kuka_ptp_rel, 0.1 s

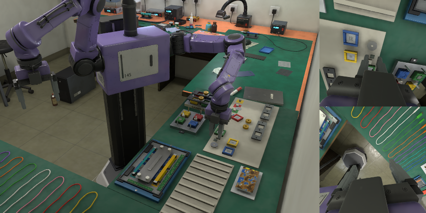R joints 165 -15 -51 105 49 -93 -26, 365 -459 1090, 0 0 -100, 0 -100 0, 94. L joints 101 37 73 92 -53 -96 26, 536 151 844, 0 0 -100, -83 -55 0, 25. Torso joints 654. Base. Camera 1260 -489 1563, -75 40 -53, 47 88 -1

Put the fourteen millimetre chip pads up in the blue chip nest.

L: PTP_REL {A1 -0.77, A2 -0.35, A3 -0.35, A4 -0.39, A5 -0.95, A6 1.05, A7 -0.43}
